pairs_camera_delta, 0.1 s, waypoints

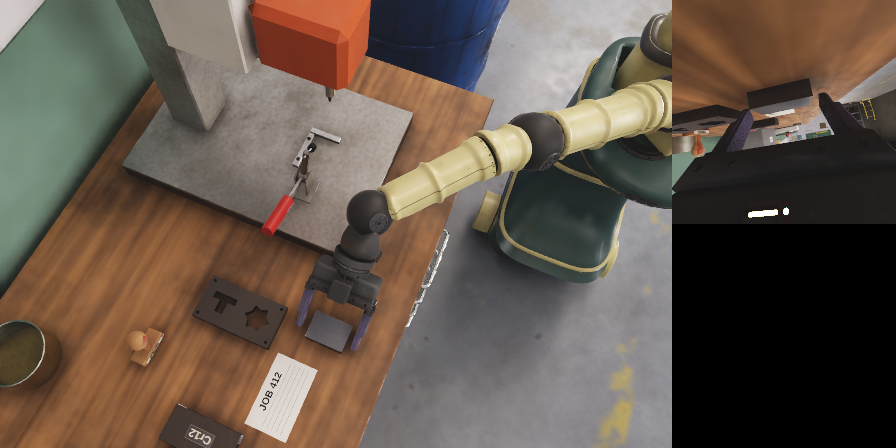R -13 183 939, -30 90 32, 91 37 -17, 92. Camera 961, -1 -40 -92

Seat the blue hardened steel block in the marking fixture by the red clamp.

position x=+0 y=+0 z=+0 rotation rx=+0.2 ry=+0.4 rz=+0.0
